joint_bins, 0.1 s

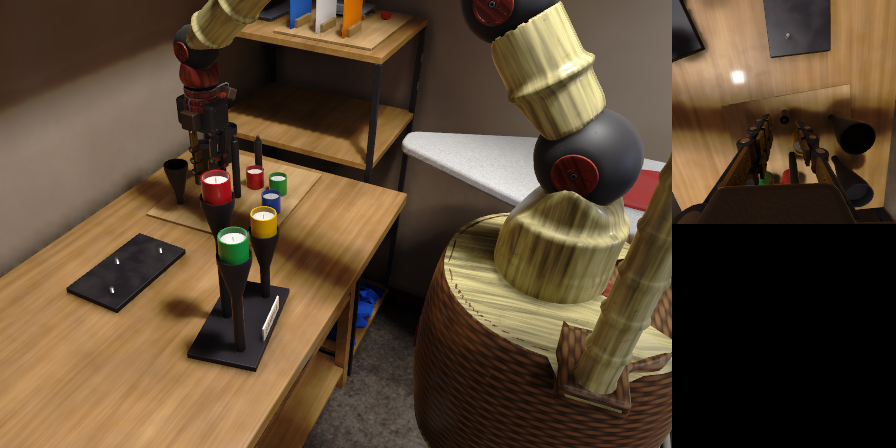R joints 14 40 23 70 0 48 -96, 709 -172 119, 0 0 -100, 99 -15 0, 36. Torso joints 258. Base. Camera 141 703 728, 25 -78 -57, -94 -34 5

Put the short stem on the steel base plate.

128 131 129 126 128 126 128 69 128 128 128 128
